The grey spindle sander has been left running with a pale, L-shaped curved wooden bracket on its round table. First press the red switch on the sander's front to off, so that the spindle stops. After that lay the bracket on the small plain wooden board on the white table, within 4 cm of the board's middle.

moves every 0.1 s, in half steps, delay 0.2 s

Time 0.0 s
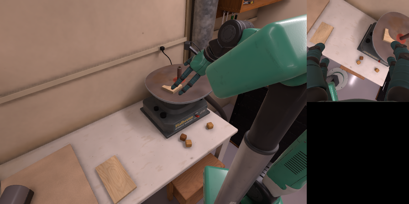C540 R525589392452578541545481587126t518426647i518574647m482574647r482426647e593557302

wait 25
Rt500509504i500495502m500495502r500505502
Rt500540510i500477508m500477508r500523508
Rt500572506i500454510m500454510r500546510
Rt500593487i500441506m500441506r500559506
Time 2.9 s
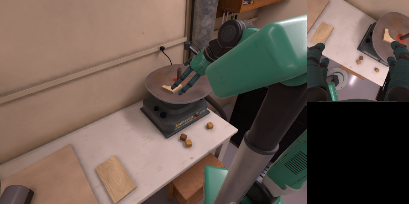C540 R525589392452578541545481587126t518428647i518573647m482573647r482427647e593557302

Rt500579474i500457502m500457502r500543502
Rt500547476i500477500m500477500r500523500
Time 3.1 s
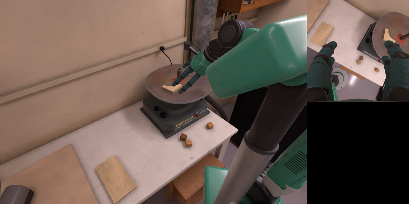C540 R525589392452578541545481587077t518462657i518555654m482555654r482445654e593557302

Ri500486499m500494500r500506500
Rt498510492i500485498m500496498r500504498
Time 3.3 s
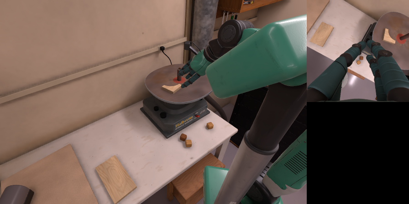C540 R525589392452578541545481587000t518517647i518526657m482520657r482480657e593557302

Rt496502497i500470487m500492489r500508489
Rt487489500i500476470m500493472r500507472
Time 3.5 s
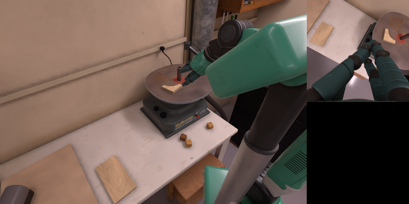C540 R525589392452578541545481587000t518523644i518533658m482515657r482485657e593557302

Rt486482501i500482456m500497458r500503458
Rt488482501i500488458m500501463r500499463
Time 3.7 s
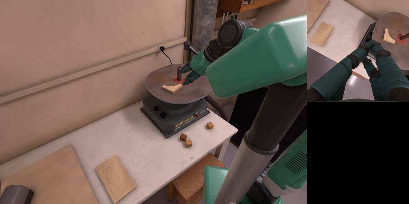C540 R525589392452578541545481587000t517520645i518528657m482509654r482491654e593557302

Rt496491500m500504479r500496479
Rt496493500i500504494
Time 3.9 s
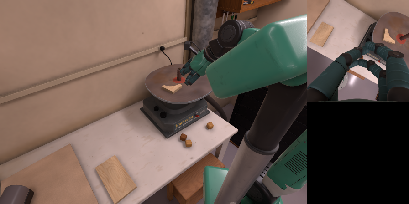C540 R525589392452578541545481587000t507512645i518516638m482506633r482494633e593557302

Ri500501497
Rt498497501m500502496r500498496
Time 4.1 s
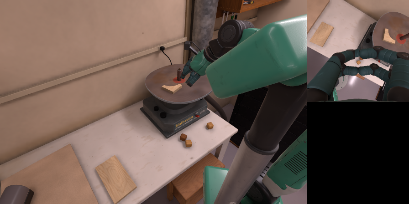C540 R525589392452578541545481587000t503502646i518511612m482508613r482492613e593557302

Ri500499497
Rt500499501
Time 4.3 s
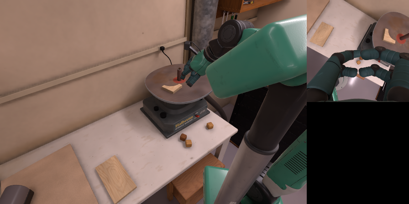C540 R525589392452578541545481587000t501499646i518513612m482510612r482490612e593557302

R501502502t500501500
R505510504t500501500i500499499
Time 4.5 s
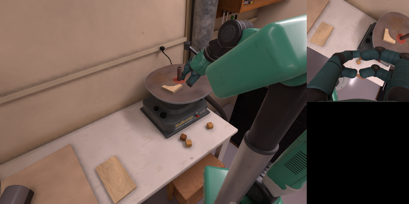C540 R525589392452578541545481587000t500499646i518512610m482510609r482490609e593557302

R513524511501502502500
R523548522500506504500
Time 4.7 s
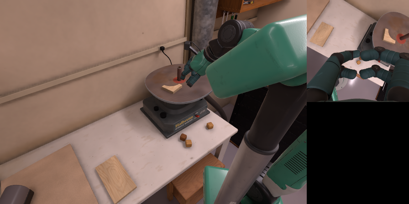C540 R525589392452578541545481587000t500499647i518512609m482511608r482489608e593557302

R533570533498506505500
R541588540498508505500
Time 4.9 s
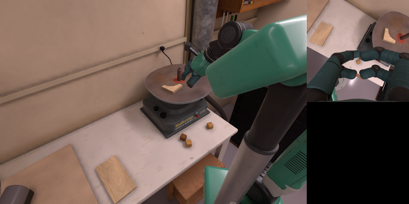C540 R526591393452577542545481587000t500500646i518511609m482511608r482489608e593557302

R546594546500508504500
R548598545500510504500
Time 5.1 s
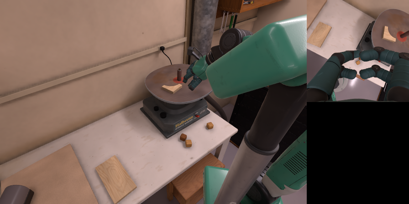C540 R529597395452577542548482586000t500500646i518511608m482511608r482489608e592557301

R549600547498510505500
R547602548498510505500
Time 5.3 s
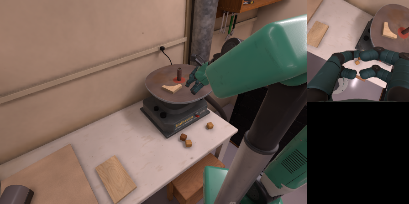C540 R533606400451576543550484585000t500500646i518511608m482511608r482489608e590557302

R548600549499510507500
R549600547500510504500
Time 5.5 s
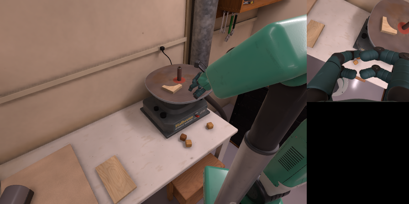C540 R538616404451575545553485583000t500500646i518511608m482511608r482489608e589556305

R549598547500508504500
R547600548500508504500
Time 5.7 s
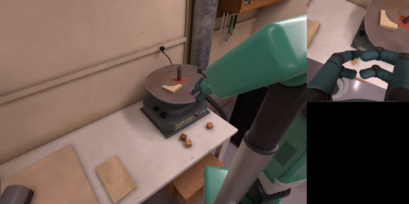C540 R542625409451574546556487582000t500500646i518511608m482511608r482489608e587556310

R545600549498508505500
R547600548497510504500
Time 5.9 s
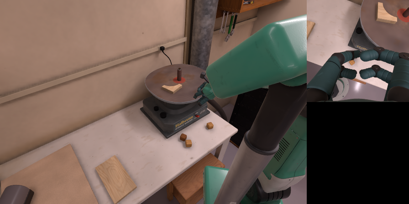C540 R547635414451573547559488580000t500500646i518511608m482511608r482489608e586556317

R547598548497510504500
R545598549497508504500
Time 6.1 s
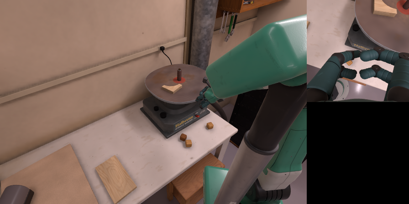C540 R551645418451573548561490579000t500500646i518511608m482511608r482489608e586557326

R546598550497508504500
R546598550497508504500
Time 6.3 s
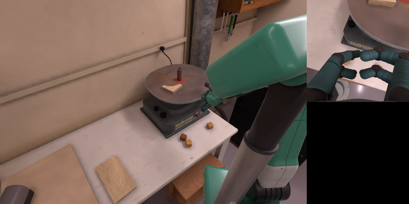C540 R556654423451573549564491577000t500500646i518511608m482511608r482489608e586559336

R546598550499510503500
R546600550500510504500
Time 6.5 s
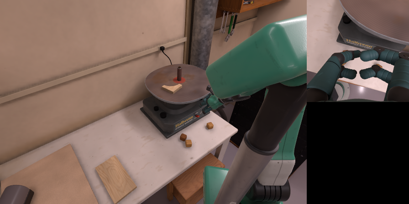C540 R560664428452573549566493575000t500500646i518511608m482511608r482489608e588562347

R546598550500510504500
R546598550501508506500
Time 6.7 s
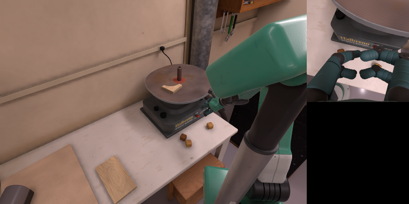C540 R565673433452572550568495573000t500500646i518511608m482511608r482489608e591567357

R545594549502508508500
R543590548502508508500
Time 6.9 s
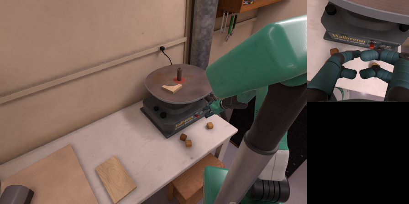C540 R569683438452572551570496571000t500500646i518511608m482511608r482489608e594573367

R536576544502508508500
R525556532503506505500
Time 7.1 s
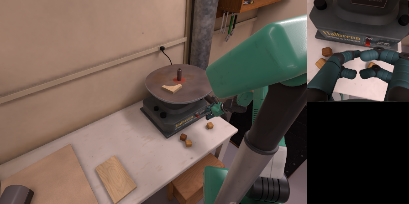C540 R573692443452570552572498569000t500500646i518511608m482511608r482489608e598580376

R516534519504504503500
R506514508
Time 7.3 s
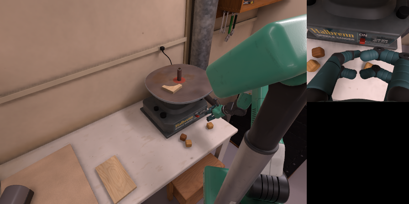C540 R577700447451569554574500567000t500500646i518511608m482511608r482489608e601588383

R504504503
hold
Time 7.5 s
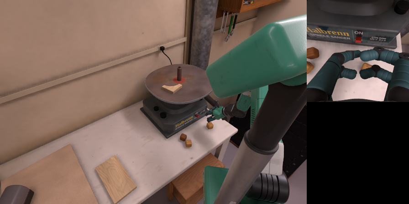C540 R579704449451567555575500566000t500500646i518511608m482511608r482489608e603592387

hold
hold
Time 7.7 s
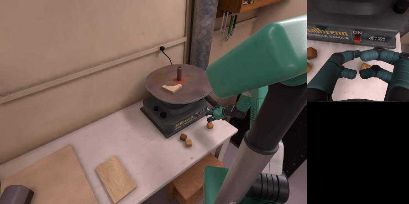C540 R579704450451567556575499566000t500500646i518511608m482511608r482489608e603592387

hold
hold
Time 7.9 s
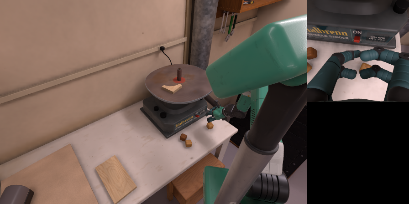C540 R579704450451567556575499566000t500500646i518511608m482511608r482489608e604592387

hold
hold
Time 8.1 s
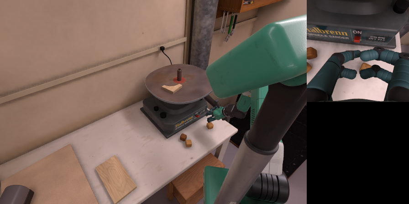C540 R579704450451567556575499566000t500500646i518511608m482511608r482489608e604592387

hold
hold
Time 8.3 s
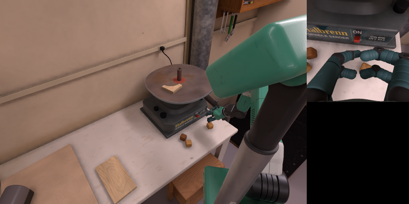C540 R579704450451567556575499566000t500500646i518511608m482511608r482489608e604592387

hold
hold
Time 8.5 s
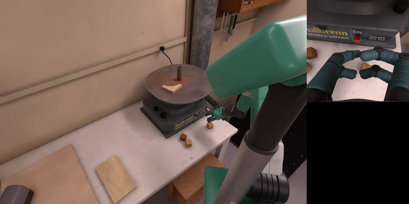C540 R579704450451567556575499566000t500500646i518511608m482511608r482489608e604592387

hold
hold
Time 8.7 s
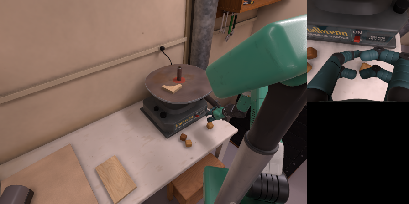C540 R579704450451567556575499566000t500500646i518511608m482511608r482489608e604592387

hold
hold
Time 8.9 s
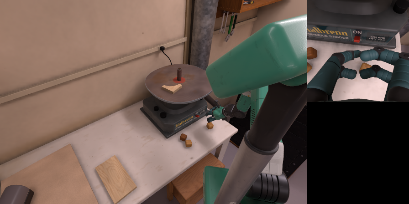C540 R579704450451567556575499566000t500500646i518511608m482511608r482489608e604592387

hold
hold
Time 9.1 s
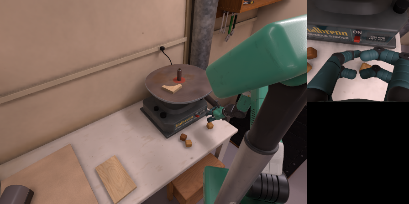C540 R579704450451567556575499566000t500500646i518511608m482511608r482489608e604592387

hold
hold
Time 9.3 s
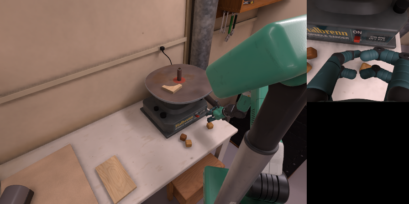C540 R579704450451567556575499566000t500500646i518511608m482511608r482489608e604592387

hold
R492504506
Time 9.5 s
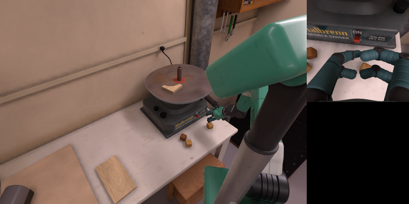C540 R579704450451567556575499566000t500500646i518511608m482511608r482489608e604592387

R485510515
R470520529
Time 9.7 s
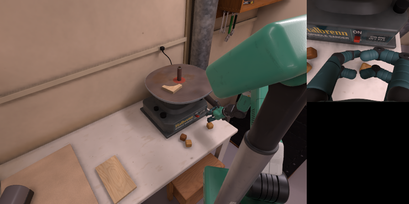C540 R579704450451567556575499566000t500500646i518511608m482511608r482489608e604592387

R462526540
R455530548
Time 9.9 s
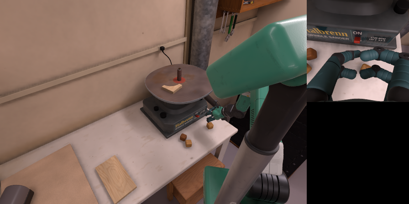C540 R578705451451567556575499566000t500500646i518511608m482511608r482489608e603593388

R458532544501500502500
R468534534
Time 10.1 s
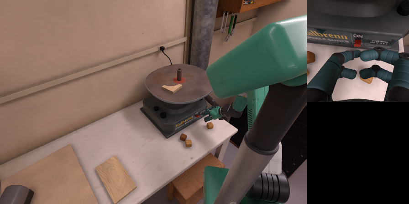C540 R575708454451567556575499566000t500500646i518511608m482511608r482489608e600596390

R482534521
R493528508
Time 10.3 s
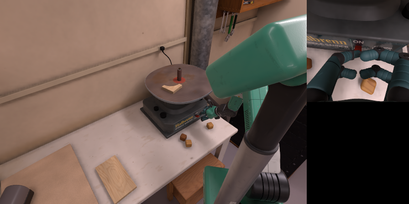C540 R570711459451567556575500566000t500500646i518511608m482511608r482489608e597599393

R498524501
R502522499
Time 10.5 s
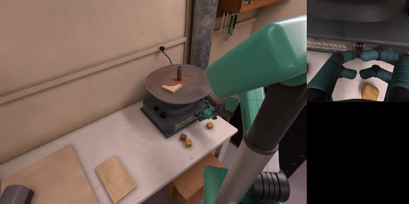C540 R568714461451567556575500566000t500500646i518511608m482511608r482489608e596603396

R502526499
R502528499
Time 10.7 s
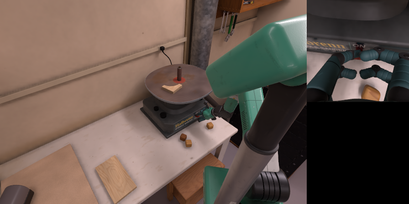C540 R568716462451566556575500566000t501501646i518511608m482511608r482489608e596604397

R502528499
R502522499t497497501
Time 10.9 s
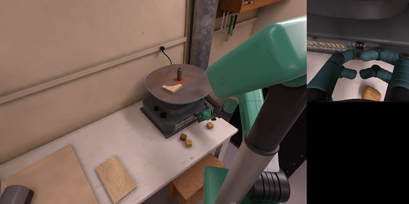C540 R568717462451566556575499566000t503503646i518511608m482511608r482489608e596606398

Rt496496501
Rt496496502
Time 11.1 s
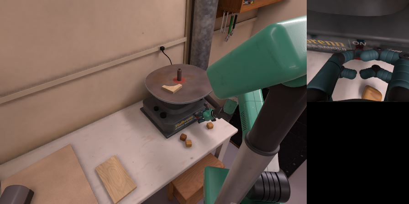C540 R568718461451566556575499566000t502503645i518511608m482511608r482489608e596607398

Rt496495502
R500512500497500499500t497494502
